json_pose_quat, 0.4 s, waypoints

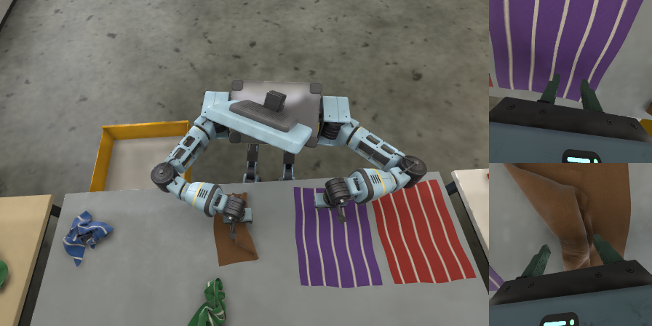R 482 -117 847, -1 3 -100, 14 -99 -3, 83. L 410 232 909, -1 0 -100, 11 -99 0, 39. Base. Camera 768 -11 2000, -44 -9 -89, -10 99 -5
{"right": {"position": [0.482, -0.117, 0.847], "rotation": [0.013, -0.997, -0.070, 0.006], "gripper": 0.083}, "left": {"position": [0.410, 0.232, 0.909], "rotation": [0.002, -0.998, -0.055, 0.004], "gripper": 0.039}, "base": [0.000, 0.000, 0.000]}

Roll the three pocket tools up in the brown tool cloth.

{"right": {"position": [0.481, -0.117, 0.820], "rotation": [0.001, -0.998, -0.070, 0.003]}, "left": {"position": [0.411, 0.232, 0.909]}}
